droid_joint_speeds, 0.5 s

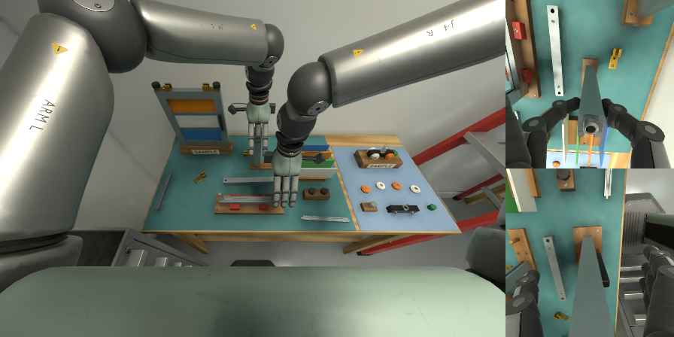R joints 125 23 -118 127 -60 19 10, 396 -87 193, -3 0 -100, -100 -2 3, 126, tips 0 -75 145, 23 74 147, 0 74 147, -23 74 147. L joints 114 -2 -121 71 -68 33 -17, 592 -19 199, 0 0 -100, 100 -1 0, 21, tips 0 21 144, 23 -102 130, 0 -18 146, -23 -102 130. Torso joints 714. Base. Head 0 55. Camera 128 -1 646, 57 0 -82, 0 -100 0

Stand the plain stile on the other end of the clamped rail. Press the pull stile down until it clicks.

[-0.08, -0.02, -0.04, -0.03, 0.02, -0.08, -0.02, 0.00, 0.000, 0.000, 0.000, 0.000, 0.000, 0.000, 0.000, 0.000, 0.000, 0.000, 0.000, 0.000, -0.01, -0.01, -0.01, -0.03, 0.00, 0.01, -0.02, 0.98, 0.000, -0.058, -0.033, 0.000, 0.021, 0.018, 0.000, 0.082, -0.052, 0.000, 0.021, 0.018, -0.001, 0.000, 0.000, 0.000, 0.00, 0.00]
